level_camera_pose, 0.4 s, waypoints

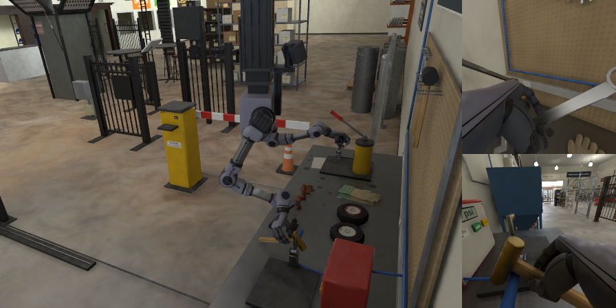R 231 1075 1288, 36 78 -52, -76 -7 -64, 13, tips 15 30 124, 21 58 125, 5 58 125, -12 58 122, -31 62 109. L 722 903 2001, 38 76 -52, -91 20 -37, 6, tips 15 -30 109, 22 -57 110, 5 -45 63, -12 -43 55, -28 -40 50. Base. Camera 1196, -2 42 91, 100 5 0
R558769572536578448424493436013t500500500i500500500m500500500r500500500l500500500 L681726750538576448409520463006t500500500i500500500m500500500r500500500l500500500 B500500500

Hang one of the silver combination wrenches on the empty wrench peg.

R558768572536578448423493436000t503530488i499483493m500491496r501493497l499500500 L681726750538576448409520463000t503489494i499507496
